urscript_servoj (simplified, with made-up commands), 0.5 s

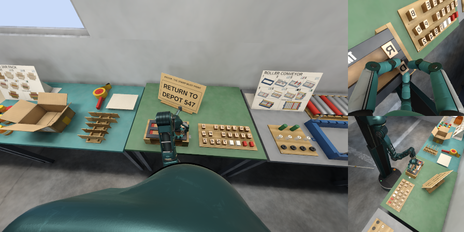R joints -26 13 123 -16 -104 145, 444 60 928, 11 -52 -84, -75 -60 27, 24, tips 0 -23 152, 12 7 148, -22 13 152. Torso joints 668. Base. Camera 101 20 1554, 57 16 -81, 27 -96 0
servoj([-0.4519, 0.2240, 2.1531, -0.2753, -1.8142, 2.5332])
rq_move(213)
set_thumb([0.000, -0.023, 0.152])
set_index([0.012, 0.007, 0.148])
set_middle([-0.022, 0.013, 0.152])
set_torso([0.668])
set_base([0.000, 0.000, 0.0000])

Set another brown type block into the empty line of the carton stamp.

servoj([-0.4490, 0.2240, 2.1534, -0.2740, -1.8136, 2.5312])
rq_move(210)
set_thumb([0.000, -0.024, 0.152])
set_index([0.013, 0.008, 0.148])
set_middle([-0.023, 0.013, 0.152])
set_base([0.000, 0.000, -0.0004])
